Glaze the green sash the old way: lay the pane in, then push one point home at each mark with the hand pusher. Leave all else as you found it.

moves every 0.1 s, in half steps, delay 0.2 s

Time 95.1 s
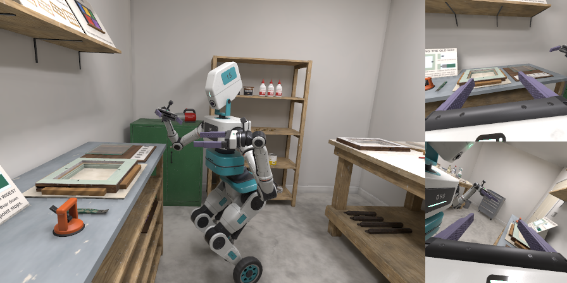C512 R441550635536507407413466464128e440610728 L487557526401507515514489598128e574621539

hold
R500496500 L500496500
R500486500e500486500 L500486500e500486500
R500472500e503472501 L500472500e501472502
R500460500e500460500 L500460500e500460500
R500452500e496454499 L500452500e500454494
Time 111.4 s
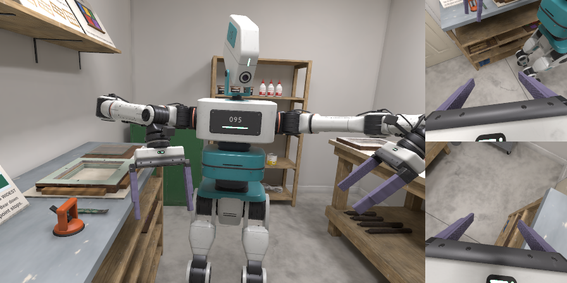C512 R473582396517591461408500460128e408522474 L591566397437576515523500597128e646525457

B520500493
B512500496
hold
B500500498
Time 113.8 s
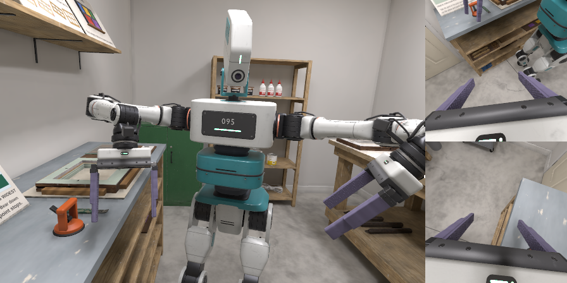C512 R450582393510591459403500476128e399522483 L566567374441576525539500592128e631525427

B502500483
B502500484
B502500485
B502500485
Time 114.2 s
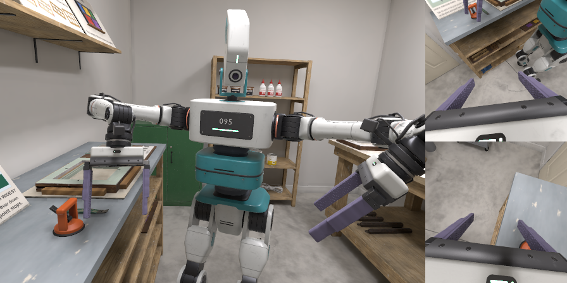C512 R443582397508591458402500481128e398522489 L559567372442576528544500590128e626525421

B501500486
B501500487
B501500489
B502500490
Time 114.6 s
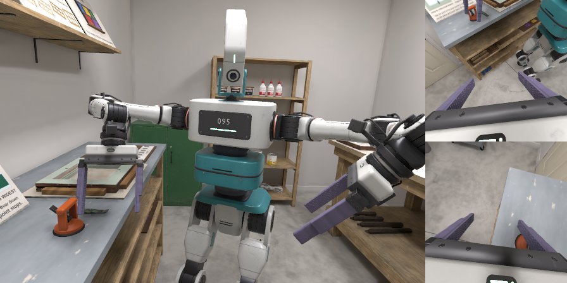C512 R438582400506591458401500486128e396522494 L552567370443576531548500588128e621525416

B501500491
B501500493
B501500495
B501500496
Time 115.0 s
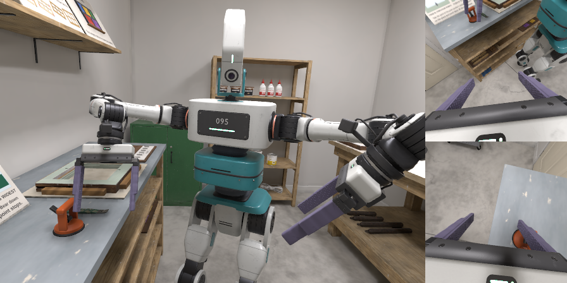C512 R434582402505591458401500489128e396522497 L547567369444576533550500586128e618525413

hold
hold
B500500499
hold
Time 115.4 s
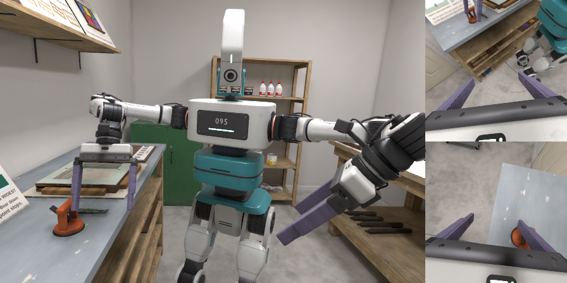C512 R433582403505591458401500490128e395522498 L546567368445576533551500586128e618525412

B500500498
hold
B500500497
B500500497
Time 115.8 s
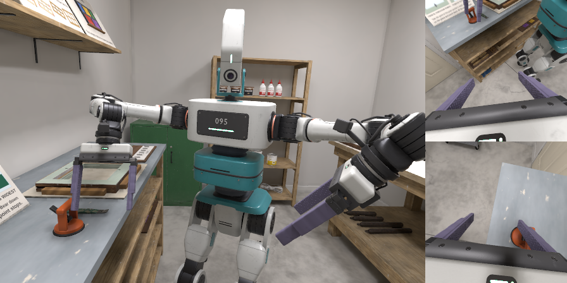C512 R433582403504591458401500490128e395522499 L545567368445576533551500586128e617525412

B501500496
B501500496
B501500495
B500500494
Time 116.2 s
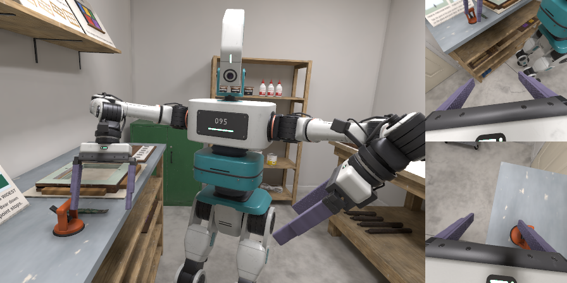C512 R432582404504591458400500491128e395522500 L544566368445576534552500585128e616525410

B500500494
B501500494
B501500494
B501500493
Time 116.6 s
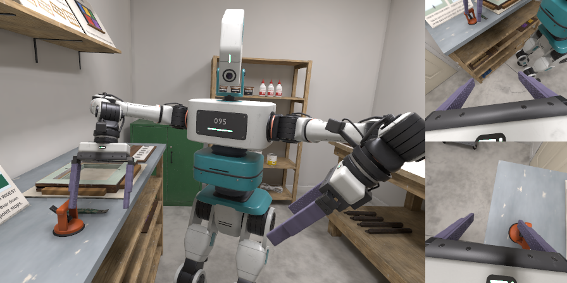C512 R430582406503591458400500493128e395522502 L541566367446576535554500584128e614525408

B501499492
B501500492
B501500492
B501500492
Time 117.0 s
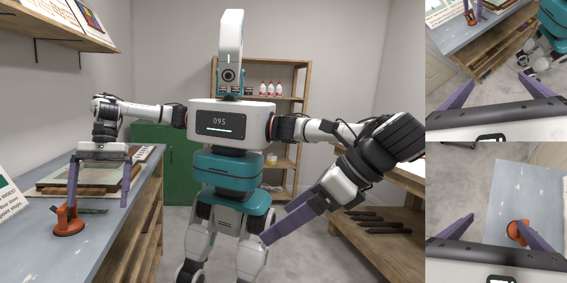C512 R427582407502591458400500495128e394522505 L537566367446576536556500583128e611525406

B501500492
B501500492
B501500491
B501500491
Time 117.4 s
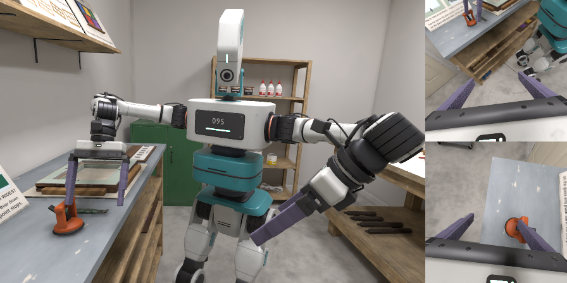C512 R424582409501591458400500497127e394522508 L534566366447576537558500582128e608525404

B501500491
B501500491
B501500492
B501500492
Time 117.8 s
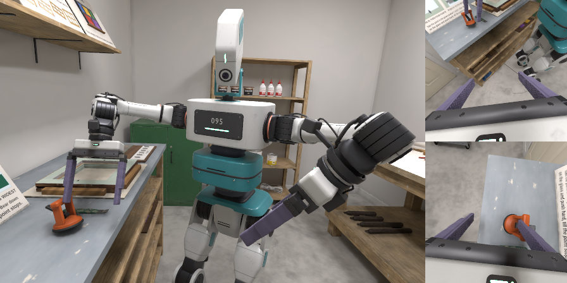C512 R421582412500591458400500500128e394522511 L529567365448576539560500580128e605525401

B501500492
B501500491
B501500492
B501500492
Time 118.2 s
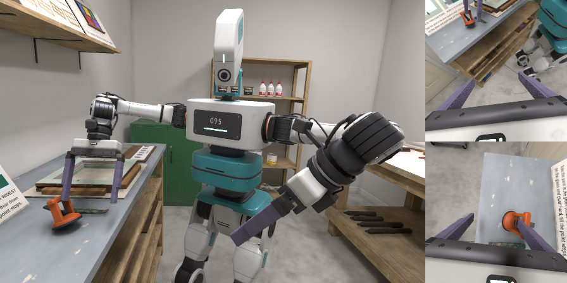C512 R418582414499591458400500503128e393522514 L525567365449576540562500578128e602525399

B501500492
B501500493
B501500493
B501500494
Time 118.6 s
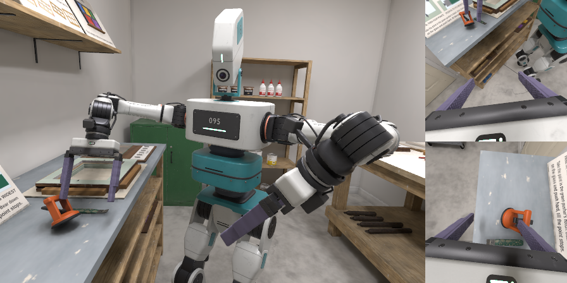C512 R416582417498591458400500505128e393522517 L521567365450576541564500577128e599525396

B501500494
B501500494
B500500495
B500500495
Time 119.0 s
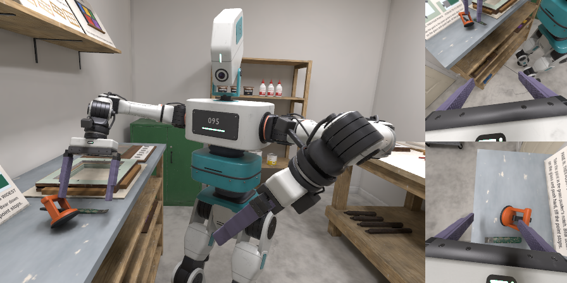C512 R414582418497591458400500507128e393522519 L518567364451576542566500576128e596525395

B501500496
B501500496
B500500497
B500500497
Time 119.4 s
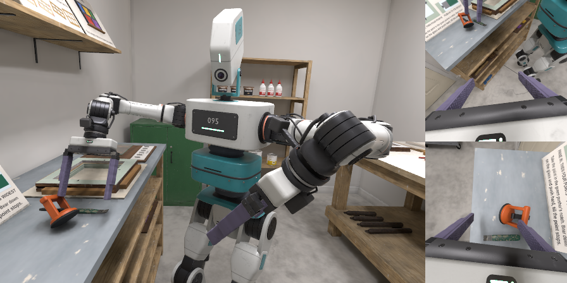C512 R412582420496591458400500509128e393522521 L516566364452576543567500575128e595525394

hold
hold
B500500499
B500500498
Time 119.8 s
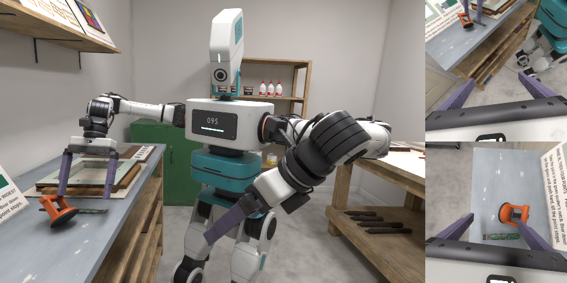C512 R411582421496591458400500509128e393522521 L515566364452576543567500574128e594525393

B501500492
B502500482
B504500471
R497500503 B505500460
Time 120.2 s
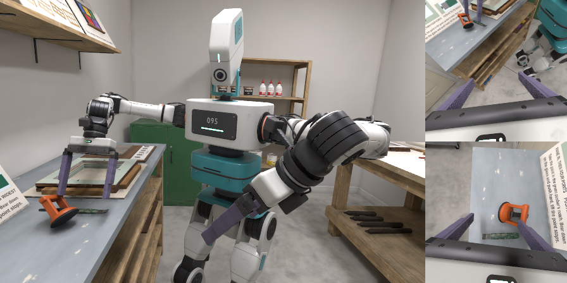C512 R410582422495591458401500511128e393522525 L512566364453576544568500573128e590525391

L498500501 B506500450
R499500503 L496500501 B507499442
B508499436
B509499430
